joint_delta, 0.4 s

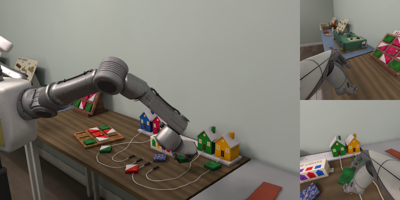R joints 46 120 -101 91 -138 -19 -60, 365 -721 72, 45 40 -80, 63 -78 -3, 33, tips 13 17 134, 16 84 135, 7 49 68, -11 47 60. L joints 101 79 -111 138 -142 74 -13, 535 283 141, 51 -35 -79, -53 -85 3, 38, tips 13 -14 134, 16 -88 135, 7 -47 80, -11 -43 71. Torso joints 659. Base. Camera -885 -1223 745, 85 44 -29, 45 -89 -5

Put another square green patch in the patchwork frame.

R647539413599633634372485t500514498i501485498m500500500r500500500 L501500500500501500499500t501500500i500501500m500500500r500500499 B500500500
